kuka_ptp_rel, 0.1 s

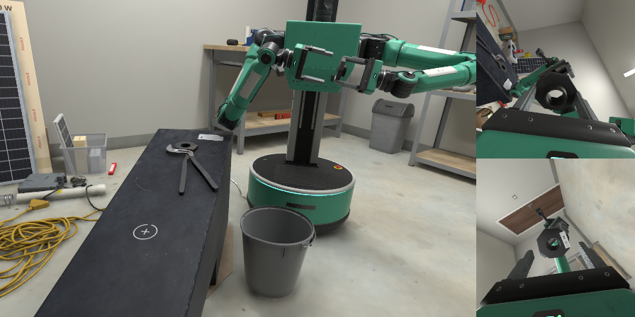R joints 28 18 -20 128 -96 70 85, 459 1 830, 8 98 -16, -34 -13 -93, 92. L joints 77 58 -93 119 15 38 -49, 464 61 826, -9 -98 16, -35 18 92, 75. Torso joints 349. Camera 1643 -118 874, -93 -14 -33, -16 98 6

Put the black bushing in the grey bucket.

R: PTP_REL {A1 0.60, A2 -0.83, A3 -1.04, A4 -0.77, A5 -0.42, A6 -0.04, A7 0.50}
R: GRIP(90.7)
L: GRIP(67.1)
